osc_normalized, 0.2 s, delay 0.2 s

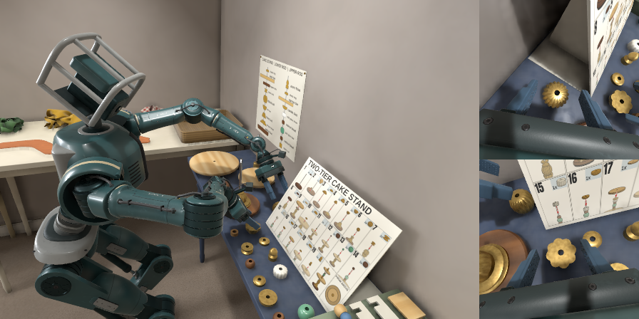R 511 -122 59, 66 7 -75, 10 -100 -1, 69. L 651 -24 89, 29 -60 -75, -89 -46 2, 70. Base. Camera 230 -950 735, 24 86 -45, 97 -24 4

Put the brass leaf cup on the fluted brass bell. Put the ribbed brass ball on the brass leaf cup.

[0.004, 0.003, -0.052, 0.000, 0.000, 0.000, -0.26, 0.001, -0.009, -0.121, 0.000, 0.000, 0.000, -0.27, 0.000, 0.000, 0.000]
